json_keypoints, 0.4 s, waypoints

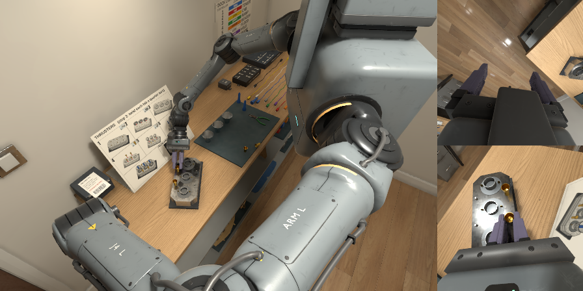R 474 -130 70, -1 73 -69, 100 4 2, 18. L 481 374 269, 0 0 -100, 0 -100 0, 94. Base. Camera 249 529 951, 5 -67 -74, -100 -7 0
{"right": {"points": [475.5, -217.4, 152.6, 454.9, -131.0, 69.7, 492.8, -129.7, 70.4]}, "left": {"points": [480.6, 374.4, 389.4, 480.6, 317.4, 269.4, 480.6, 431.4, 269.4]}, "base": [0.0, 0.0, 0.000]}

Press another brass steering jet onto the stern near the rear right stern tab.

{"right": {"points": [474.6, -218.2, 151.9, 447.9, -131.4, 69.6, 497.8, -129.6, 70.4]}, "left": {"points": [480.4, 374.0, 389.3, 480.5, 316.9, 269.3, 480.4, 430.9, 269.3]}, "base": [0.1, 0.2, 0.000]}
